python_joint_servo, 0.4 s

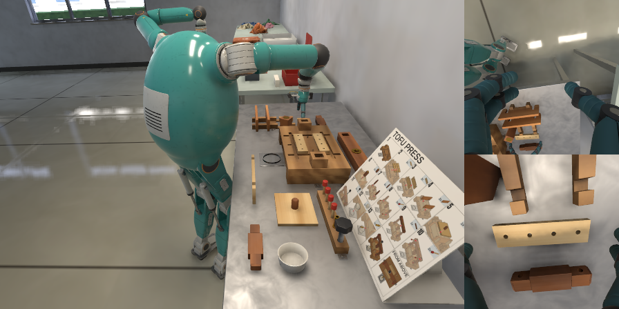R joints 87 43 -97 73 96 -62 9, 533 -177 793, 0 2 -100, 79 61 1, 126, tips 0 -94 133, 12 92 135, -12 92 135. L joints 78 102 -52 130 -68 92 80, 310 333 1068, 0 0 -100, 86 51 0, 60, tips 0 39 146, 12 -38 147, -12 -38 147. Torso joints 481. Base. Camera -712 -964 1418, 58 63 -51, 71 -70 -5
right.servo_j([1.515, 0.759, -1.698, 1.282, 1.681, -1.079, 0.151])
right.gripper.move(0.126)
right.move_thumb(0.000, -0.094, 0.133)
right.move_index(0.012, 0.092, 0.135)
right.move_middle(-0.012, 0.092, 0.135)
left.servo_j([1.357, 1.787, -0.905, 2.266, -1.191, 1.603, 1.402])
left.gripper.move(0.060)
left.move_thumb(0.000, 0.039, 0.146)
left.move_index(0.012, -0.038, 0.147)
left.move_middle(-0.012, -0.038, 0.147)
torso.move(0.481)
base.move(0.000, 0.000, 0.000)

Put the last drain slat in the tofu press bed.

right.servo_j([1.488, 0.739, -1.696, 1.241, 1.673, -1.065, 0.120])
right.move_thumb(0.000, -0.093, 0.133)
left.gripper.move(0.061)
